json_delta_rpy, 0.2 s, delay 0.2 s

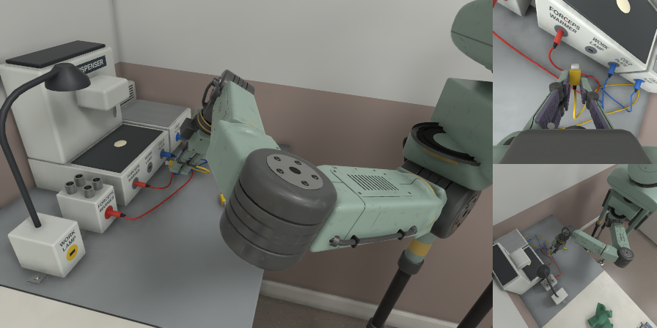R 712 -190 80, 50 -19 -85, 25 -91 34, 17. Base. Camera 528 458 503, 3 -85 -53, -99 -8 8

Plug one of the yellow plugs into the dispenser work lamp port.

{"arm": {"position": {"x": 9.0, "y": -6.9, "z": -7.7}, "rotation": {"roll": 4.4, "pitch": 8.2, "yaw": -6.6}, "grip": 0.07}}
